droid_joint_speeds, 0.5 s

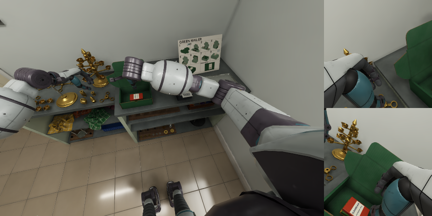R joints 71 27 -67 112 21 -90 67, 692 32 204, 14 1 -99, 99 3 14, 33, tips 22 31 153, 30 83 155, 6 85 155. L joints 52 57 -37 99 66 -49 19, 758 315 197, 11 -29 -95, -96 22 -18, 26, tips 22 -35 153, 30 -81 155, 6 -81 155. Torso joints 530. Base. Camera 144 -17 694, 54 -13 -83, -24 -97 0

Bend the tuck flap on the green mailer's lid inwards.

[0.15, 0.09, 0.11, 0.12, 0.06, 0.04, -0.13, 0.75, 0.000, -0.002, 0.000, 0.000, 0.004, 0.000, 0.000, -0.002, -0.001, 0.00, 0.00, 0.00, 0.00, 0.00, 0.00, 0.00, 0.78, 0.000, 0.000, 0.000, 0.000, 0.000, 0.000, 0.000, 0.000, 0.000, -0.001, 0.000, 0.000, 0.000]
